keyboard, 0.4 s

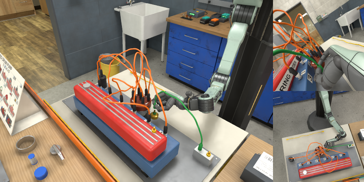R 81 686 804, -90 38 -20, -21 3 98, 1, tips 22 42 127, 24 69 130, 8 54 76, -13 52 67. Base. Camera 1618, 0 59 81, 100 1 0

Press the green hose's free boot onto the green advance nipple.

> a1 f18 e1 x1
